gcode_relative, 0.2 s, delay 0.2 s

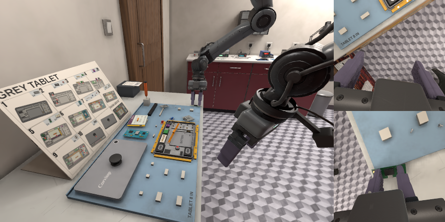R 157 -290 24, 5 38 -93, 95 -32 -8, 28. L 110 213 138, 18 -21 -96, -77 -64 0, 94. Base. Camera 254 511 395, 7 -88 -47, -100 -8 -1

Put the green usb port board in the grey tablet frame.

T1 G91 G1 X0.0 Y0.0 Z0.0 A0.0 B0.0 C0.0 S22.4
